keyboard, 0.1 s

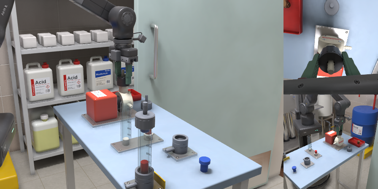R -66 329 1141, 0 100 0, 68 0 -73, 46. Camera 470, 0 32 95, 100 -1 0

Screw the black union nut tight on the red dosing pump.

> z12
